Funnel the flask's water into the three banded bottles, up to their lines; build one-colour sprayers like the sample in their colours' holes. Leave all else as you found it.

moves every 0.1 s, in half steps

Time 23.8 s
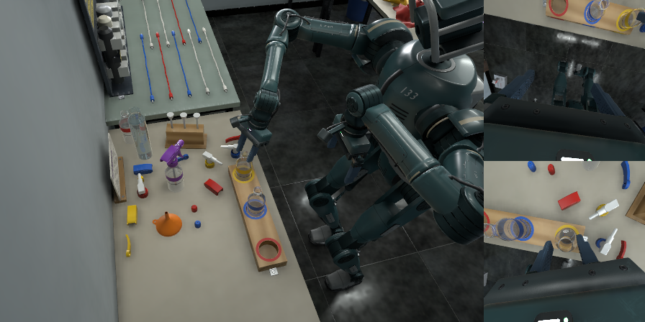C551 R518737443475595481438500579045e549664524 L578687398500600500478500598110e614643334

R498440508492524496500
R487448513485548488500
R473470518475576481500
R463488520467594476500
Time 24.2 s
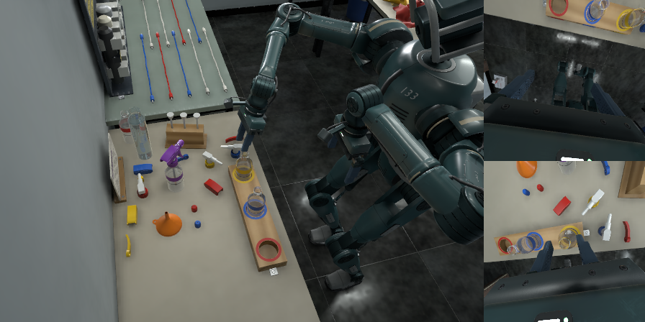C551 R515727446476595478478517596045e550661529 L578687398500600500478500598110e614643334

R461494521466600475500e506508523
R461492521468602473500
R461492521468602471500
R461492521467602469500
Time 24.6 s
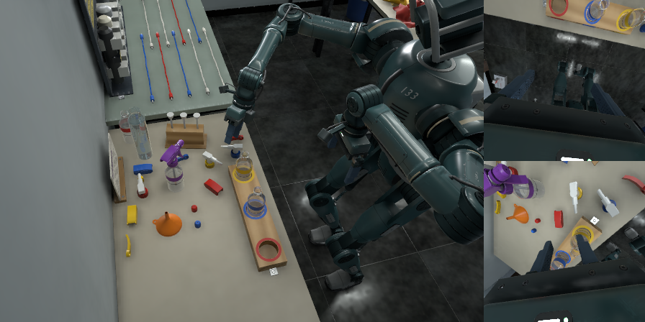C551 R507725450477594474545534583045e551663532 L578687398500600500478500598110e614643334

R462494523467600469500
R462494523468600471500
R462494526467600469500e503506512
R460494529467600469500e504502514
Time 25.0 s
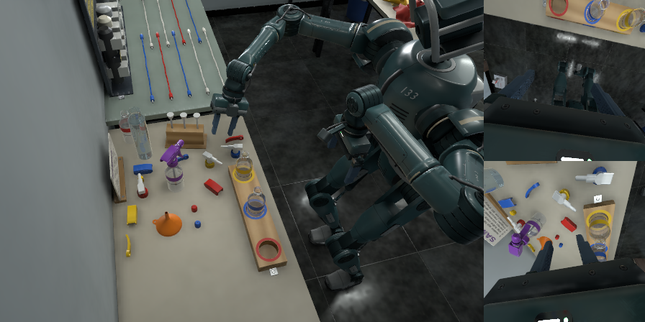C551 R497723456478592467596527511045e552666535 L578687398500600500478500598110e614643334

R457496533467600469500e506504516
R460500534467600469500e506506516
R458500535467600469500
R458500538464600468500
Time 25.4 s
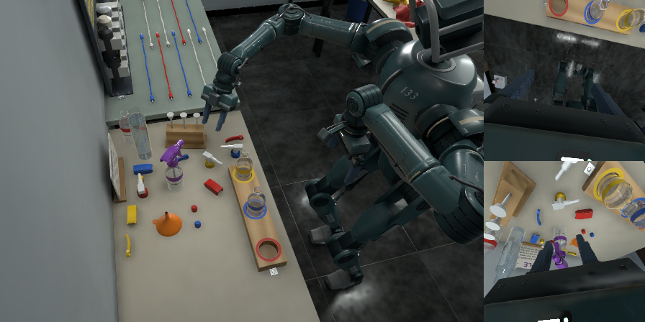C551 R488723463474589463579498439045e553667539 L578687398500600500478500598110e614643334

R458502538463598467500
R457502541463598467500
R457500541461596466500
R460502541459596467500
